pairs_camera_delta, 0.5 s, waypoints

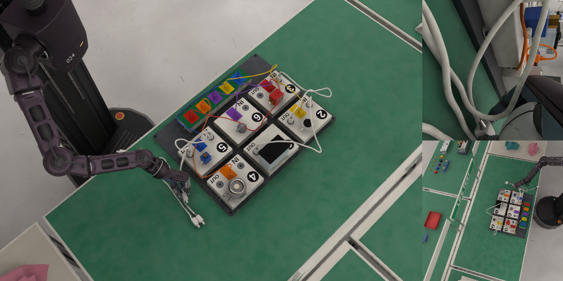R -92 187 1550, 25 91 34, 95 -29 9, 5, tips 11 26 105, 15 49 106, 5 37 53, -8 35 48, -18 34 43. Base. Camera 1486, -5 -44 -90

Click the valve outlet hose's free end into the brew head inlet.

position x=+40 y=-42 z=-38 rotation rx=+20.6 ry=-8.9 rz=-1.1 grip=-5 thumb thumb_x=+2 thumb_y=+14 thumb_z=-4 index index_x=+1 index_y=-14 index_z=-5 middle middle_x=+0 middle_y=+0 middle_z=+0 ring ring_x=+0 ring_y=+0 ring_z=+0 little little_x=+1 little_y=-1 little_z=+1 | base forward=+0 left=+0 turn_left=+0.0
